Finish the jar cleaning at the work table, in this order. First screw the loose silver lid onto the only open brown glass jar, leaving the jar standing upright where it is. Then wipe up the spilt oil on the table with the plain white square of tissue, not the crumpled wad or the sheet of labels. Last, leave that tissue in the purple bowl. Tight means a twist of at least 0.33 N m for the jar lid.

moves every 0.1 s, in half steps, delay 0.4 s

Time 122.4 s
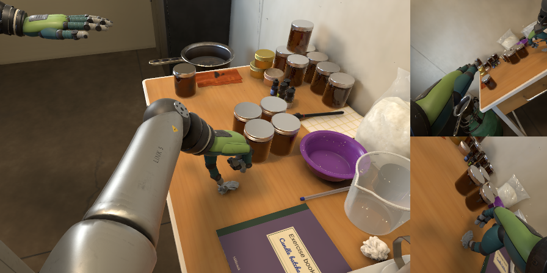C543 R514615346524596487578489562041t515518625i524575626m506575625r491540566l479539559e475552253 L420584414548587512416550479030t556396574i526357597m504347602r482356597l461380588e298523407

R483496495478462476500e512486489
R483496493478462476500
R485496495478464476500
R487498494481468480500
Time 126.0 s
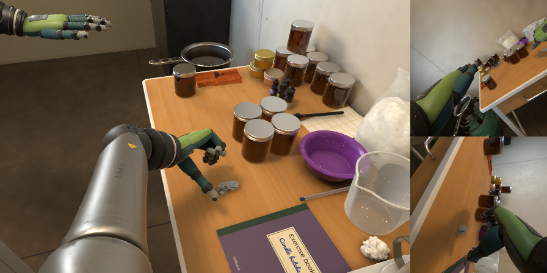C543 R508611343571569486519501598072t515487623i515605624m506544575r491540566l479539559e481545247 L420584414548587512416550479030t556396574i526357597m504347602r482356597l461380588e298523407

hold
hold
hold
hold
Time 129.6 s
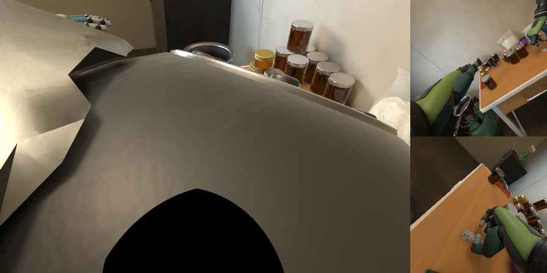C543 R512613344504600500472501596014t517526605i518568606m506544573r490540565l479539559e500517256 L420584414548587512416550479030t556396574i526357597m504347602r482356597l461380588e298522407

R500504500
hold
hold
R502514501
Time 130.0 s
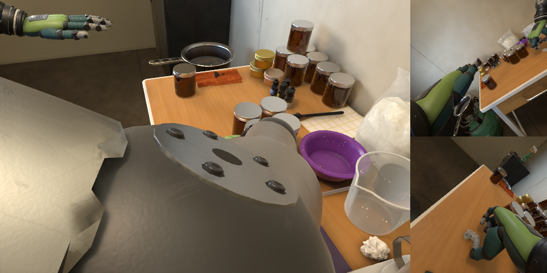C543 R513618345500600500470500595024t516519606i516574608m506543574r490540566l479539559e497523258 L420584414548587512416550479030t556396574i526357597m504347602r482356597l461380588e298523407

R502530501
R498534499
R498528499
R500520500
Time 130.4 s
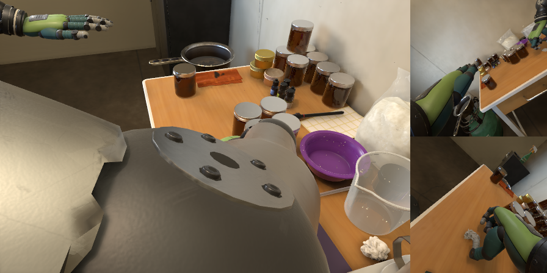C543 R513618345501600500470500595025t516519606i516574608m506543574r490540566l479539559e497524258 L420584414548587512416550479030t556396574i526357597m504347602r482356597l461380588e298523407

R500516500
hold
hold
hold
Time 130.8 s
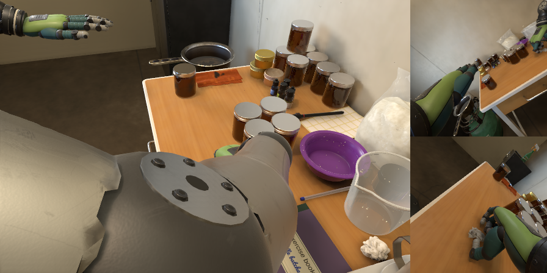C543 R513625345500600500470500595025t516519606i516574608m506543574r490540566l479539559e494528260 L420584414548587512416550479030t556396574i526357597m504347602r482356597l461380588e298523407

hold
hold
R502502501
hold
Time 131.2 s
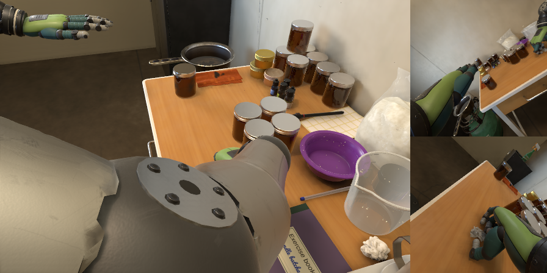C543 R513626345500600500470500595025t516519606i516574608m506543574r490540566l479539559e494530261 L420584414548587512416550479030t556396574i526357597m504347602r482356597l461380588e298523407

R500504500
hold
hold
Rt500504500i500496501
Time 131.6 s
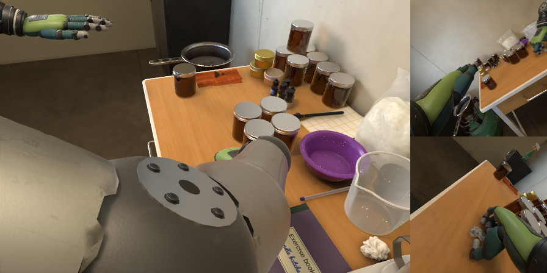C543 R513626345500600500470500595024t516519606i516574607m506543574r490540566l479539559e494530261 L420584414548587512416550479030t556396574i526357597m504347602r482356597l461380588e298522407

hold
Ri500495501
Rt501503500i501495500
Rt501503500i501495500
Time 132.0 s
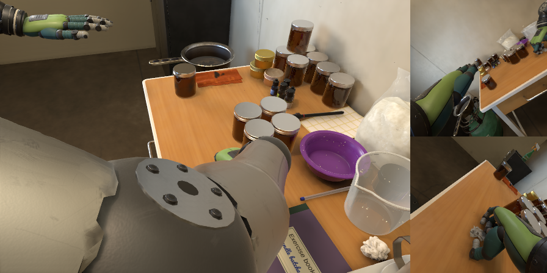C543 R513626345500600500470500595024t516519606i517574607m506543574r490540566l479539559e493530261 L420584414548587512416550479030t556396574i526357597m504347602r482356597l461380588e298523407

Ri501495500
R498502499t500503500i500495501
Rt500503500i500496501
Rt500503500i500496501
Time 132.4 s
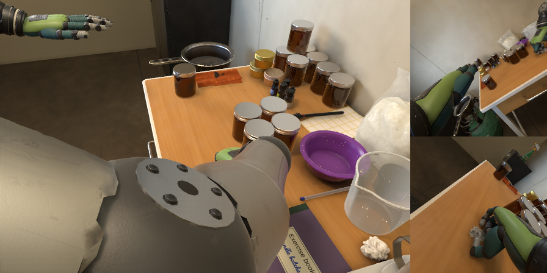C543 R513626345500600500470500595017t517524607i517568607m506543574r490540566l479539559e493530261 L420584414548587512416550479030t556396574i526357597m504347602r482356597l461380588e298523407

Rt500503500i500495500
Rt500503500i500495500
Rt500504500i500495500
Rt500504500i500495500
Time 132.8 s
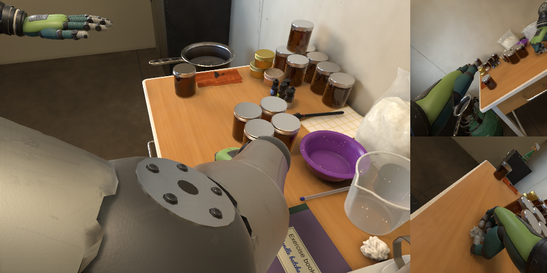C543 R513626345500600500470500595010t517528607i518563608m506543574r490540566l479539559e493530261 L420584414548587512416550479030t556396574i526357597m504347602r482356597l461380588e298523407

Ri500495500
Rt500504499i500495500
Ri500495500
Rt500503500
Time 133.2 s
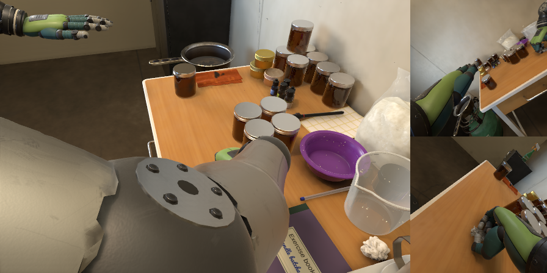C543 R513626345500600500470500595004t517532607i518558608m506543574r490540566l479539559e493530261 L420584414548587512416550479030t556396574i526357597m504347602r482356597l461380588e298523407

R501502498t500503500i500496499
Rt501504500i501496499
Rt501505500i501496499
Rt500500499i500499500
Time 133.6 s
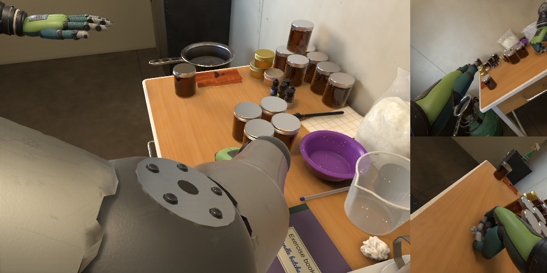C543 R513626345500600500470500595000t517536606i519553608m506543574r490540566l479539559e493530261 L420584414548587512416550479030t556396574i526357597m504347602r482356597l461380588e298523407

Rt500503498i500497498m500500499
Rt501506497i501494497m500500497r500500497l501500497
hold
Rm500500497r500500497
